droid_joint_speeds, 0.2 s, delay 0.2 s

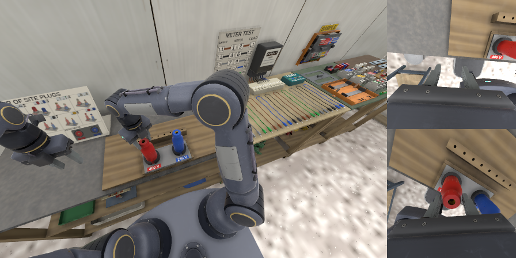R joints -47 40 -5 83 -12 71 12, 408 78 193, 0 0 -100, 58 -81 0, 48. L joints 1 0 -3 102 -20 77 0, 367 318 249, 0 -1 -100, 1 -100 1, 48. Torso joints 530. Base. Camera 43 -24 678, 58 -21 -78, -34 -94 0

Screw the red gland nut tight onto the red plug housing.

[0.31, 0.00, 0.47, 0.02, -0.29, 0.05, -1.81, 0.56, 0.00, 0.00, 0.00, 0.00, 0.00, 0.00, 0.00, 0.56, 0.000, 0.000, 0.000, 0.00]
